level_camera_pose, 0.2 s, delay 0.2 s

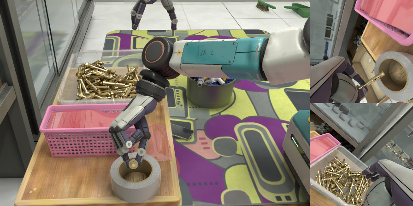R 1 328 888, 0 100 0, -100 0 -5, 93, tips 15 -10 122, 21 103 119, 4 105 123, -13 105 119, -28 101 98. L -34 471 485, 24 83 -51, 96 -14 23, 0, tips 16 -45 121, 16 -65 122, 7 -34 71, -7 -28 64, -17 -31 57. Camera 585, 1 56 83, 100 -1 0
R500582472500600500400500495093t500500500i500500500m500500500r500500500l500500500 L491618371524583449596486523000t500500500i500500500m500500500r500500500l500500500

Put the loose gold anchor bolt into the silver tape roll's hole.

L492623373524583449596486523000t501490496i502510498m500500499r500500499l501500501
